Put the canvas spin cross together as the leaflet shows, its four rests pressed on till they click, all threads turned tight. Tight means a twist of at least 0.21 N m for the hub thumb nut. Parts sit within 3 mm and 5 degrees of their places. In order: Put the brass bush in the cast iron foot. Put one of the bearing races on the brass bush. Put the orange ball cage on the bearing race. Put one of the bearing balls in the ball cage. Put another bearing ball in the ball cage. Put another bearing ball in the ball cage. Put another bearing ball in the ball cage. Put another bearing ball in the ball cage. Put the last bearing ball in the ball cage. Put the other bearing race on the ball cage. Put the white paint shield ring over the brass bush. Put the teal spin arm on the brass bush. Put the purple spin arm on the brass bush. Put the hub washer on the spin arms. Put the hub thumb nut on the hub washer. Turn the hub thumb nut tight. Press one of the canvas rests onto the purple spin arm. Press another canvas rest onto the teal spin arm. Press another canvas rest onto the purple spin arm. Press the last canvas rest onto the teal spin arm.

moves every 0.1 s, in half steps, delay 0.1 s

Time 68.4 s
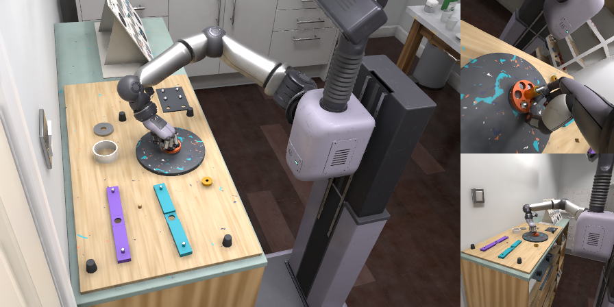C542 R473715485500600500591500458003t514527590i515549592m506537554r492535549e502660543

Rt500497500i500503500
Rt500496500i499506500m500500503r500499502
Rt500498500m500500505r500499504
Rm500500505r500499505
Rm500500505r500500504
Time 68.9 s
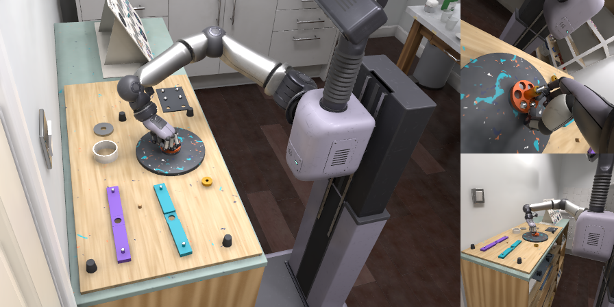C542 R473715485500600500591500458009t514524590i515554592m506537558r492534551e502660543

Rr500500503
hold
R504498499
hold
hold
hold
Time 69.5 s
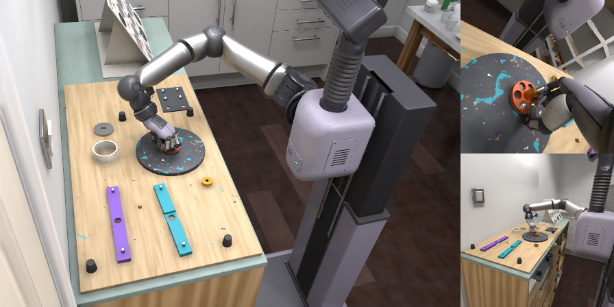C542 R474715485500600500591500458009t514524590i514555592m506537562r492534555e502660544

hold
R502484499t500498500i500502499
R502464500
R500432508i500502500
R499408522
R497408547500504500500
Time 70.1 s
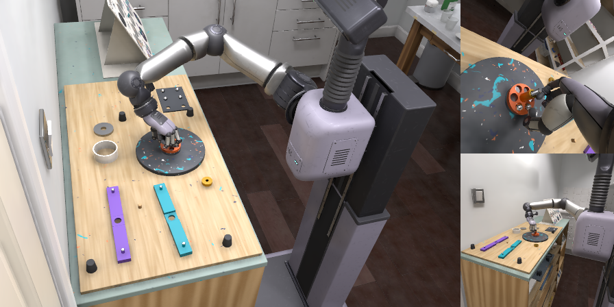C542 R474710486500600500591500458012t514522590i514556591m506537562r492534555e503658544

R495426571500508500500
R490462598500514500500e534512554
R487494618500518498500
R484522630500520498500
R486540632500520500500
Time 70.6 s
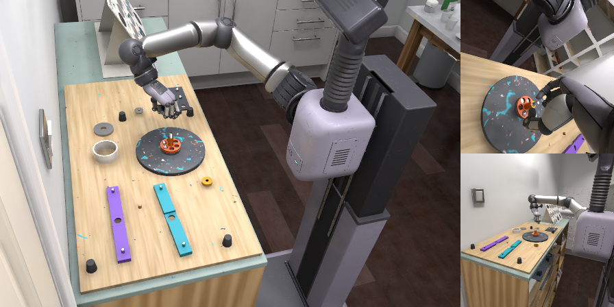C542 R472698502500600500588500452012t514522590i514557592m506537562r492534555e509657553

R486550631502518500500
R487554629502516500500
R485556628502516500500
R485556626502516500500
R488550616502516500500
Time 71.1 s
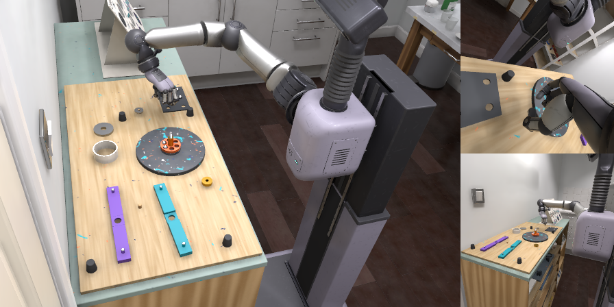C542 R468708530500600499580500441012t514522590i514557592m506537562r492534555e517664563

R490542598502514500500
R493528570
R495518544502506500500
R499510522
R500504510
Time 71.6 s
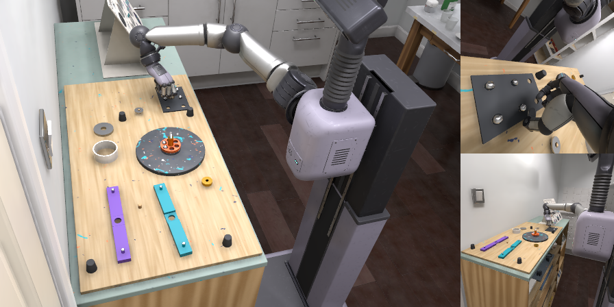C542 R466716550500600500575500434012t514522590i514557592m506537562r492534555e519667564

R501500504
R502498500500500500500
hold
hold
R500508498
R500518498
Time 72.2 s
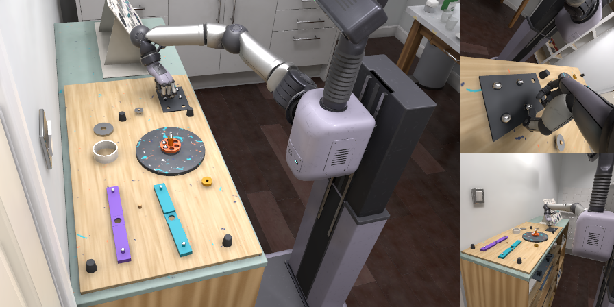C542 R466717551500600500574500433012t514522590i514557592m506537562r492534555e519667564

R500526498
R500526498t500504500i500496500
Rt500505500i500495500
R500508498i500495500
Ri501495500
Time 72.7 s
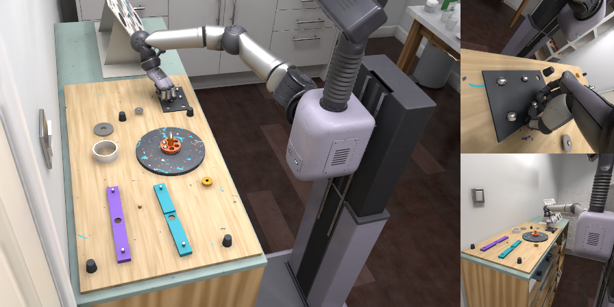C542 R466722551500600500574500433008t514525590i515554592m506537562r492534555e519668564

Ri500495500
Rt500496500i501495500
Rt500499499i500499499
Rt501502498i501497498m500500498r500501498
Rt501504499i501496498m500500497r500500497
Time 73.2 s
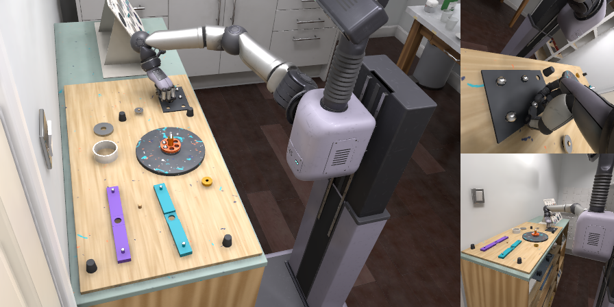C542 R466722551500600500574500433006t514524590i515550592m506537562r492534555e519668564

Rt500502500i500498500
Rt500502500m500500497r500500498
R502494500r500500498
R500488498t500501500m500500498r500501498
R500480498
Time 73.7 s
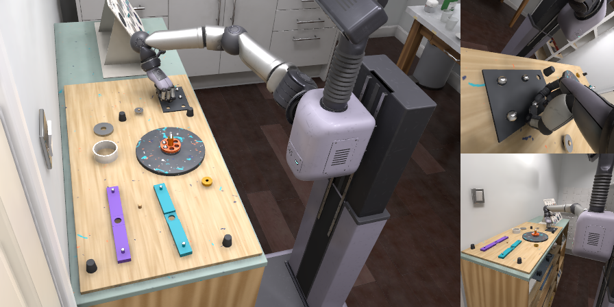C542 R466722551500600500574500433004t515526590i515549591m506537558r492534552e519668564

R501474496t500502500i501497499
R503470495
R505472489t500502500
R504474484t500503501i500498501m500500506r500499505
R505478481t500504501i500497501
